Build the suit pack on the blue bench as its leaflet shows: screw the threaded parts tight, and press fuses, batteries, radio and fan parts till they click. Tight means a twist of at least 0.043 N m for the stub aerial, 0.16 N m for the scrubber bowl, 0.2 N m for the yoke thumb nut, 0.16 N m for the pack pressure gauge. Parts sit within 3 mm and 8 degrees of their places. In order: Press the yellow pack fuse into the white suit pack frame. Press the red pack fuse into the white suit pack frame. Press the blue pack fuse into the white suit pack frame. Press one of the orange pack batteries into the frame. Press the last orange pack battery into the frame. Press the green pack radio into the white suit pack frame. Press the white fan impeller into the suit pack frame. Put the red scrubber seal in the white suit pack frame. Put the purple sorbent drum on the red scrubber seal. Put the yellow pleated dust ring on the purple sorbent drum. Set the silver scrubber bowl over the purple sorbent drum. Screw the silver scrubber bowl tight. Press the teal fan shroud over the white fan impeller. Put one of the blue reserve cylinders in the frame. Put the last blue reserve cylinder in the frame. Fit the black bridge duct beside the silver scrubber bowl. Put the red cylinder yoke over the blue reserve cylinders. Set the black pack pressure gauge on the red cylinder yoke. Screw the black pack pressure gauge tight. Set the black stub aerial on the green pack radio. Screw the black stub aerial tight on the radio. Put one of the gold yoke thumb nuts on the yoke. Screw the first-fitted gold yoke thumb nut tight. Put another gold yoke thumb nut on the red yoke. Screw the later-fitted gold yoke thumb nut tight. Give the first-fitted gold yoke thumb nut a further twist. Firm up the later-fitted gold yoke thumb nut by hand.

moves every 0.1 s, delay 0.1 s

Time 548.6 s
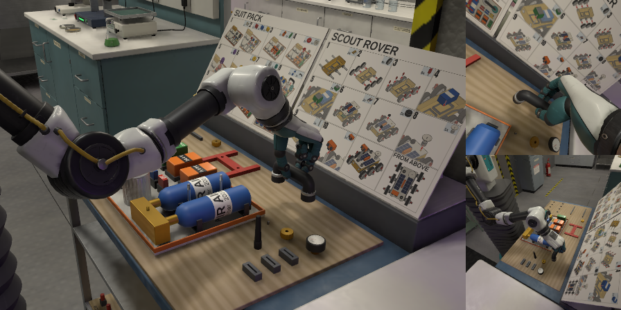C524 R527609473501600500584499554018t515531624i524564625m506564625r490541557l479540552e444579412

R455478506499500500500r500502499l500501499
R460479506
R473486504
hold
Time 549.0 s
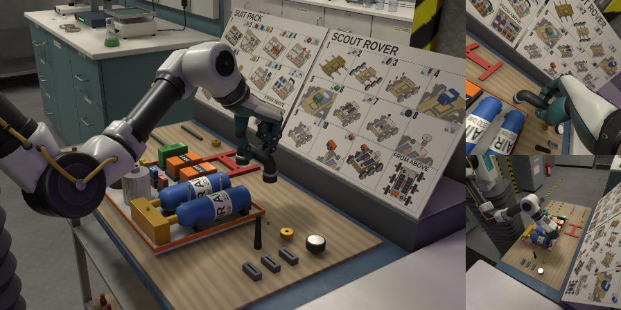C524 R509600476502600499584499554018t515531624i524564625m506564625r490543556l478541551e436585411

hold
hold
hold
hold
